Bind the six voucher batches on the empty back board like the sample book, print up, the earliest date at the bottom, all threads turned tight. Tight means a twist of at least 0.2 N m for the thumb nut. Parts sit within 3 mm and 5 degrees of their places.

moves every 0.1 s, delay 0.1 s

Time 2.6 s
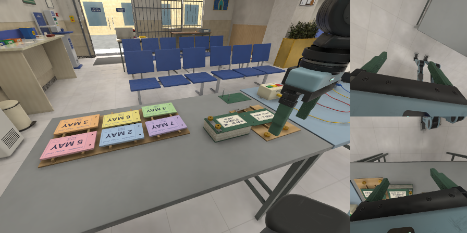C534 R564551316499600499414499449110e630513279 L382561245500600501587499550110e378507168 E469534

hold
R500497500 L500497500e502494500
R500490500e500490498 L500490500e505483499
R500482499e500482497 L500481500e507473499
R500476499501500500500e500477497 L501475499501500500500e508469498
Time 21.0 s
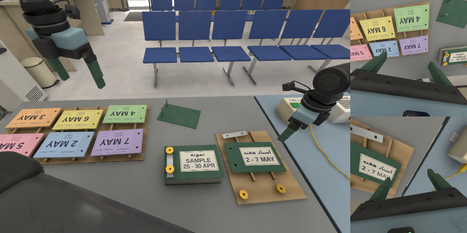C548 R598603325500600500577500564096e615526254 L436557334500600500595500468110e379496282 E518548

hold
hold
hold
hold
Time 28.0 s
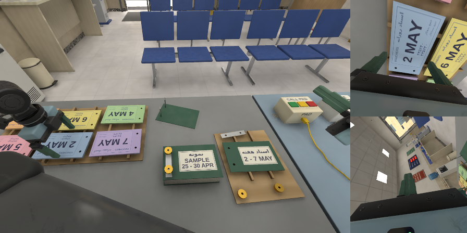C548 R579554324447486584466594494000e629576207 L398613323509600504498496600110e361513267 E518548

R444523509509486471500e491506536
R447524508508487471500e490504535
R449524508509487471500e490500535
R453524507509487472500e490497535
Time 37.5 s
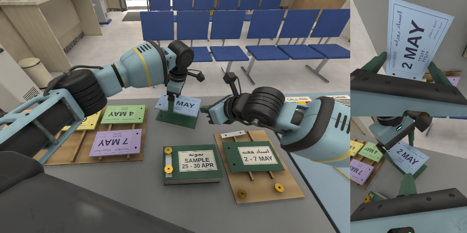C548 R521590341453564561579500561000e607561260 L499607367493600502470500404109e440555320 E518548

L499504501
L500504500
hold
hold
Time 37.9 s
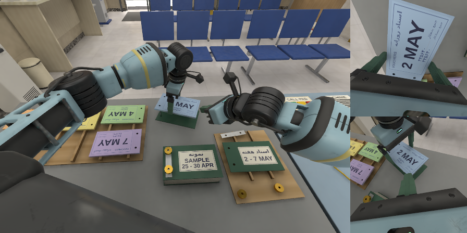C548 R521590341453564561579500561000e607561260 L498609367493600502470500404109e440556320 E518548

L500500500
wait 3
R496505502 L500504500
R492512505 L500509500
R485523510 L500518500
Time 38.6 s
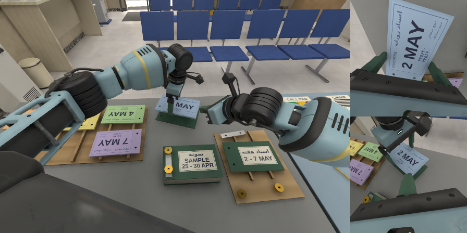C548 R519593342453564561579500561000e606562261 L498611367493600502470500404109e440557320 E518548

R480532513 L500523500
R477537515 L500525499
R476537516500499500500 L500523500501500499510
R477535515 L500517500
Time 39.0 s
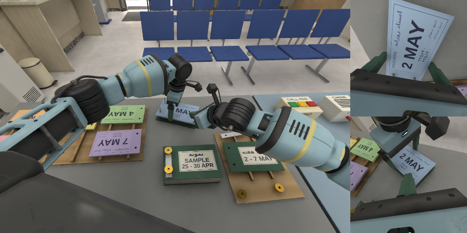C548 R510607349453564560579500561000e595571265 L499621367493600503470501405110e441562319 E518548

R480532513e475513508 L500510500500500500500
R487526509e481509506 L500504500
R493519506 L500502500
R497513503
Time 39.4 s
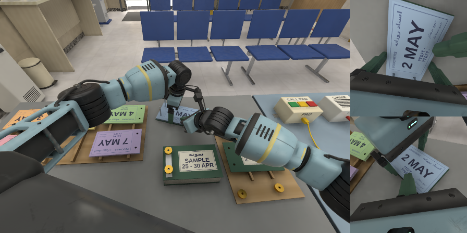C548 R503619353453564560579500562000e586575268 L499624367493600503470501404110e441563319 E518548

R499508501
R500507500
hold
hold
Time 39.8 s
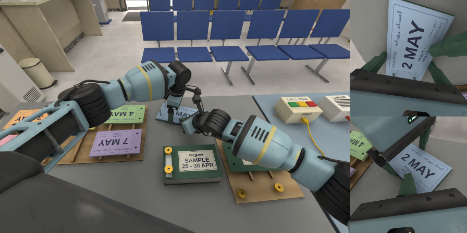C548 R503619354452563561579500562000e586576268 L499624367493600503470501404110e441563319 E518548

hold
R502507499 L500498500
L500495500
L500488500
R502506499 L500479500
R503501498 L499468500500499500500e496482505
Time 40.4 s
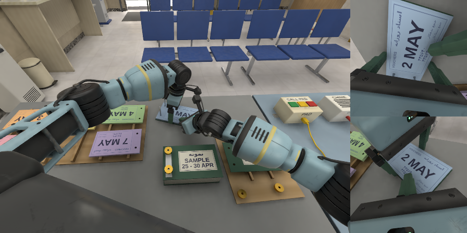C548 R503619354452563561579500562000e586576268 L498621367493600503470501404110e440561319 E518548

R504493496 L496466500500497500500
R510479492 L486468500500490500500
R516465487 L474476498499482500500
R522457481 L460486497499474500500
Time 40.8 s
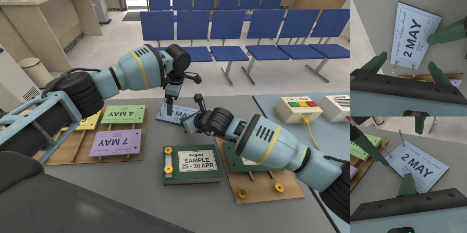C548 R505615352453564560579500561000e589574267 L496608367493600503477501403110e437556320 E518548

R526454478e534475489 L451495496499468500500
R524459481e530476489 L446500496499465501500
R518469485e522482490 L445500496499465501500
R510483491e512490494 L446500496500466500500
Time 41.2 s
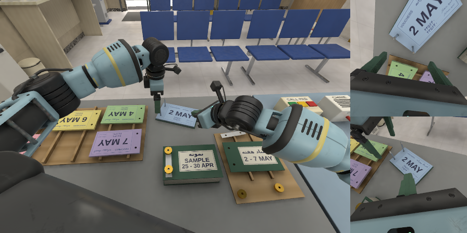C548 R516596343453564561579500561000e604564261 L473605365493600498528500404110e415557318 E518548

R505493497 L446501496500466500500
L445501496499465500500
L445500496499465500500e460497482
R500500500 L445500495499465500500e462495481
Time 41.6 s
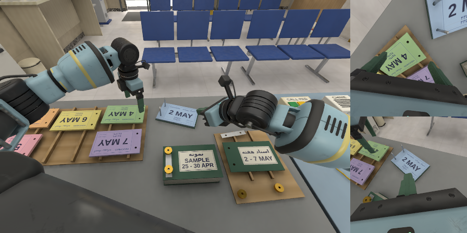C548 R518593341453564560579500562000e606563261 L449605364495600494572499431110e396557311 E518548

L446500496499465500500e465496479
L446500496500466500500e467496478
L446500496500466500500e468496476
L446500496500465500500e471494477
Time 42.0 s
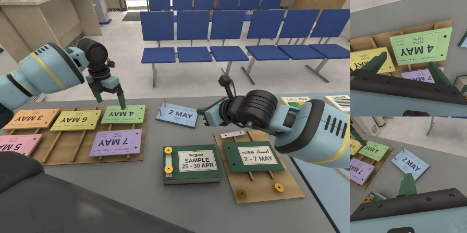C548 R518593341453564560579500562000e606563261 L426605362500600492597499476110e381556302 E518548

L446500496500465500500e473492476
L446499496500466499500
L446500495500466499500
L446501495500466500500
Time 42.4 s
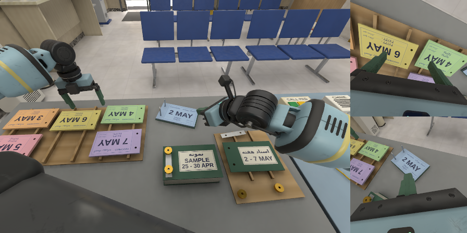C548 R518593341453564560579500562000e606563261 L405604361504600493598497522110e373553294 E518548

L446500496500466500500
L446500496500466500500
L445500496500465500500
L446500496501465500500
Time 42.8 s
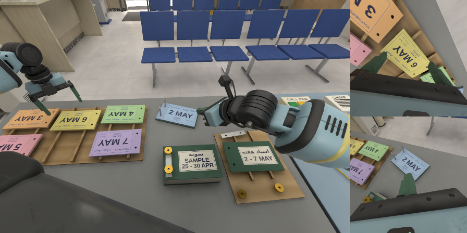C548 R518593341453564560579500562000e606563261 L379605359508600496569497572110e364549284 E518548

L447501496501466500500
L453503496500469500500
L459506496500473500500
L469511498500477501500
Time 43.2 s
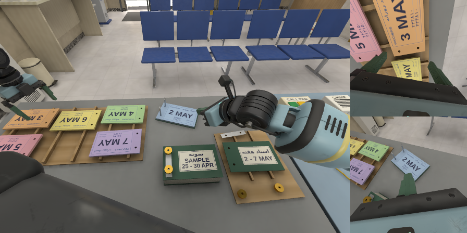C548 R518593341453564560579500562000e606563261 L357606358510600501526496596110e362548281 E518548

L477515498501481501500
L484517499501485501500
L487514499500488500500
L492509500500493500500
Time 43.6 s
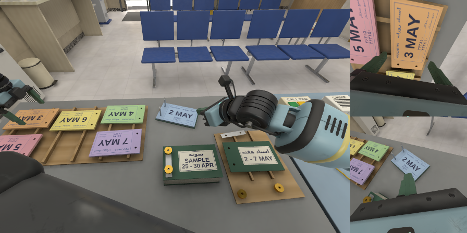C548 R518593341453564560579500562000e606563261 L347612357509600504499496600110e362550281 E518548

L496504500500497500500
L499502500500499500500
hold
hold
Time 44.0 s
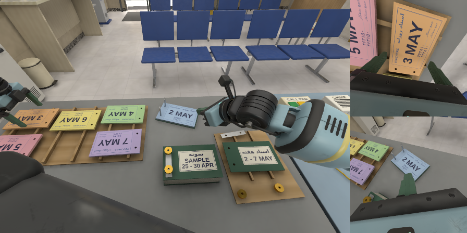C548 R518593341453564560579500562000e606563261 L346614357509600505494496600110e363550281 E518548

hold
L500502500
L500505500
L500508500
L500509501
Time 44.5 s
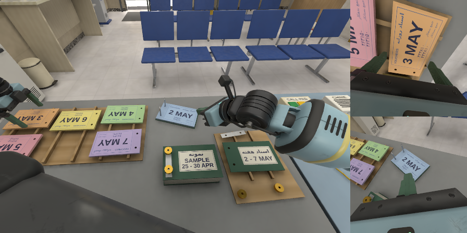C548 R518593341453564560579500562000e606563261 L346615357509600505494496600110e363551281 E518548

L500508502
L500507502
L500506502
L501505502498500500500
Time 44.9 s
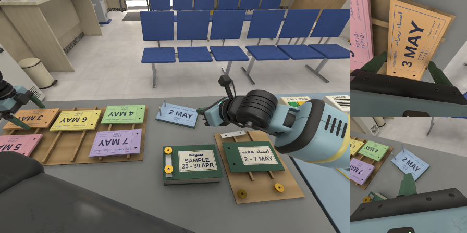C548 R518593341453564560579500562000e606563261 L346618358509600505494496600110e364552283 E518548

L500505502497501500500
L501504501497501500500
L500504500
hold
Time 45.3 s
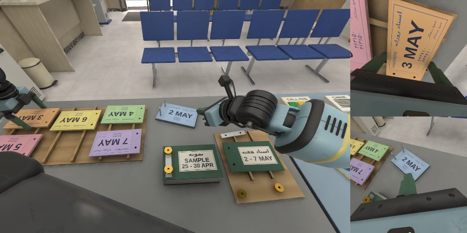C548 R518593341453564560579500562000e606563261 L346619358509600501495499600110e366554286 E518548

hold
L500502500
L500502500499500500490
hold
hold
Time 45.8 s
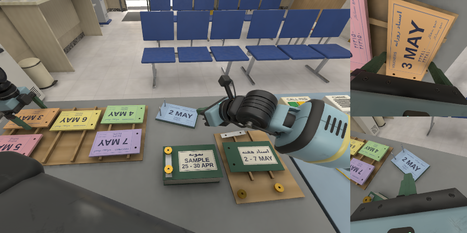C548 R518593341453564560579500562000e606563261 L346620358509600500495500600110e367554286 E518548

hold
hold
hold
hold
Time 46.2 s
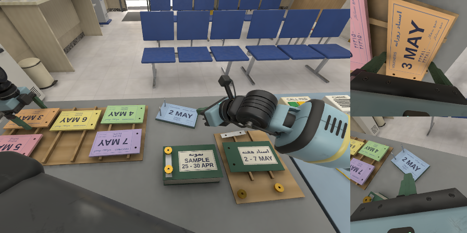C548 R518593341453564560579500562000e606563261 L346620358509600500495500600109e367554286 E518548

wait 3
L500497500
L501490500500501500500
L505478500500506500500
L511469501500513500500e496487495
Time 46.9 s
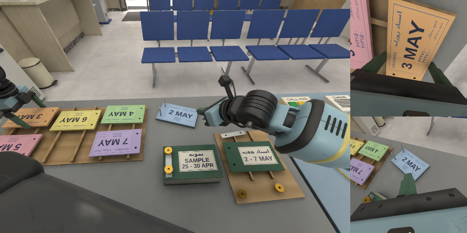C548 R518593341453564560579500562000e606563261 L347615358509600500499500600109e366552285 E518548

L522468501500522500500e495485495
L533474502500528500500e496489496
L544484502500532500500e498496499
L550493503500533499500e502503503
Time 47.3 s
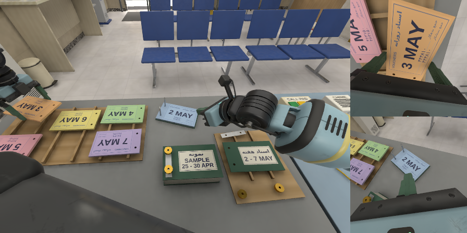C548 R518592341453564560579500562000e606562261 L360604359507600497537500593109e364547283 E518548

L554498503499533499500e505503506
L555500503499533500500e507503509
L555500503500533500500
L555500503500533499500
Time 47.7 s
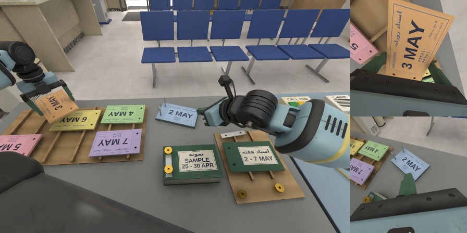C548 R518593341453564560579500562000e606563261 L384604360505600493577500564109e367549287 E518548

L554500503500532500500
L555500503500532500500
L555499504500533500500
L555499503499533499500
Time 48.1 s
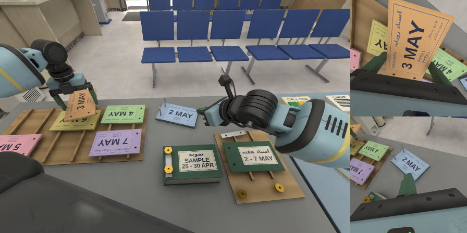C548 R518592341453564560579500562000e606563261 L404604360502600492597501526109e372552293 E518548

L555500503499533500500
L555500503500532500500
L555500503500532500500e529503522
L555500503500533499500
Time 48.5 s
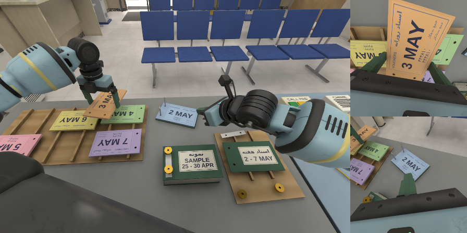C548 R518592341453564560579500562000e606563261 L428604362497600492597501477109e383555303 E518548

L555499503500533499500
L554500503500532500500
L555500503501533500500
L555500503501533500500
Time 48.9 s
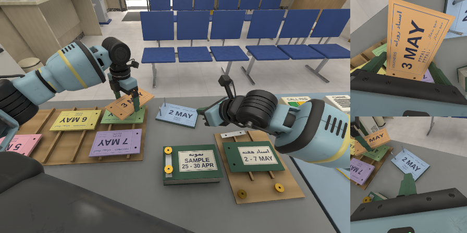C548 R518593341453564560579500562000e606563261 L455604363493600495570501428109e402557314 E518548

L555499503500533500500e542497515
L555500503500533500500e544495513
L555500503500532499500e545496511
L555500502500532499500e546496508
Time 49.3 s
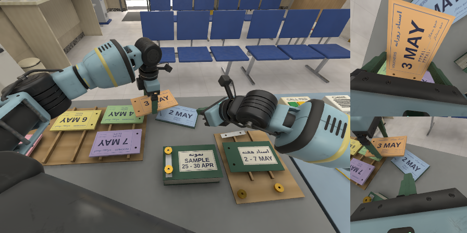C548 R518593341453564560579500562000e606563261 L479604364492600498527500404109e421556320 E518548

L554500502500532500500
L552500502501532500500
L543502502500527499500
L532502502500520499500
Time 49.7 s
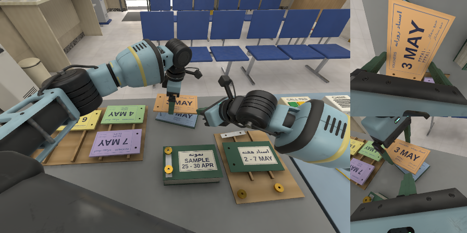C548 R518593341453564560579500562000e605563261 L500605365492600502482500402109e441554321 E518548

L518502501500512500500
L507501500501505500500
L502500501
hold
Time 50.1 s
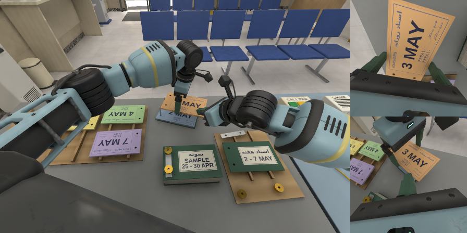C548 R518593341453564560579500562000e606563261 L506605365492600504471501404109e446554320 E518548

L500500500
hold
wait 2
L500500500499501500500
L499500500
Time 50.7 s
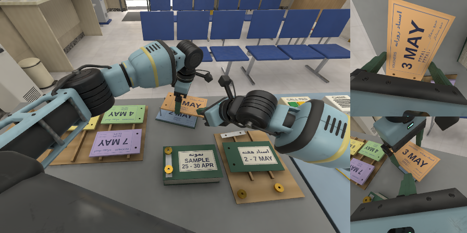C548 R518593341453564560579500562000e606563261 L505606365492600503470501404109e446554320 E518548

L500499500500500500500
hold
hold
L500500500
L498500500
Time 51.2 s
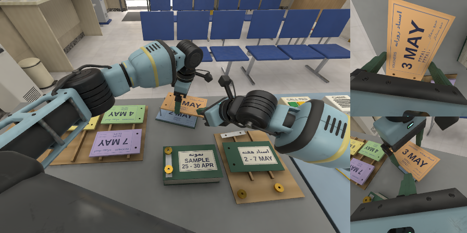C548 R518593341453564560579500562000e606563261 L505605365492600503470501404109e446554320 E518548

L496501501
L492501502
L488502503
L486503504
